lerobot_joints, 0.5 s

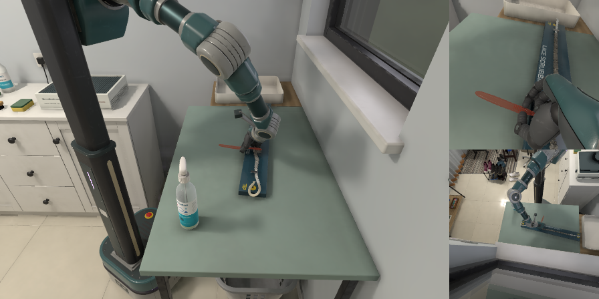R joints -26 72 -27 76 -26 36 99, 255 -416 22, -20 39 -90, 94 32 -7, 1, tips 18 34 107, 19 56 108, 6 45 63, -10 43 56, -22 42 51. Torso joints 896. Base. Camera -494 -846 638, 67 46 -58, 56 -83 -1
{"j1.pos": -26.1, "j2.pos": 71.6, "j3.pos": -26.7, "j4.pos": 75.9, "j5.pos": -25.9, "j6.pos": 36.0, "j7.pos": 99.1, "grip.pos": 1, "thumb_x.pos": 18.3, "thumb_y.pos": 34.1, "thumb_z.pos": 107.0, "index_x.pos": 18.6, "index_y.pos": 55.6, "index_z.pos": 108.1, "middle_x.pos": 6.4, "middle_y.pos": 45.2, "middle_z.pos": 63.2, "ring_x.pos": -10.1, "ring_y.pos": 43.3, "ring_z.pos": 55.9, "little_x.pos": -21.9, "little_y.pos": 42.0, "little_z.pos": 50.6, "t1.pos": 896.4, "forward.pos": 0.0, "left.pos": 0.0, "turn_left.pos": 0.0}

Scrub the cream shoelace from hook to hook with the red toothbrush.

{"j1.pos": -43.3, "j2.pos": 71.3, "j3.pos": -15.1, "j4.pos": 72.8, "j5.pos": -17.3, "j6.pos": 41.8, "j7.pos": 86.9, "grip.pos": 0, "thumb_x.pos": 19.7, "thumb_y.pos": 48.9, "thumb_z.pos": 98.6, "index_x.pos": 21.5, "index_y.pos": 41.5, "index_z.pos": 98.4, "middle_x.pos": 6.4, "middle_y.pos": 44.5, "middle_z.pos": 62.8, "ring_x.pos": -10.2, "ring_y.pos": 43.5, "ring_z.pos": 55.9, "little_x.pos": -21.2, "little_y.pos": 41.1, "little_z.pos": 51.4, "t1.pos": 895.8, "forward.pos": 0.0, "left.pos": 0.0, "turn_left.pos": 0.0}
